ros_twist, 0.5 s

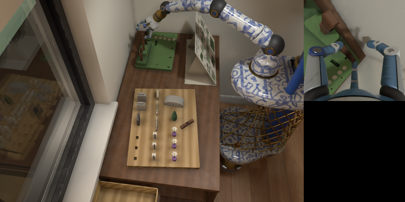R 782 -264 146, 59 -6 -80, 35 -88 32, 70, tips 0 -39 146, 37 22 146, -39 23 148. Base. Camera 490 1153 1299, 11 -60 -79, -99 -14 -4

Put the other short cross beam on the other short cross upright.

twist: {linear: {x: 0.000, y: 0.000, z: -0.016}, angular: {x: 0.00, y: 0.00, z: 0.00}}
gripper: {position: 0.054}
thumb: {thumb_x: 0.000, thumb_y: 0.000, thumb_z: 0.000}
index: {index_x: 0.000, index_y: 0.000, index_z: 0.000}
middle: {middle_x: 0.000, middle_y: 0.000, middle_z: 0.000}
cmd_vel: {linear: {x: 0.000, y: 0.000}, angular: {z: 0.000}}
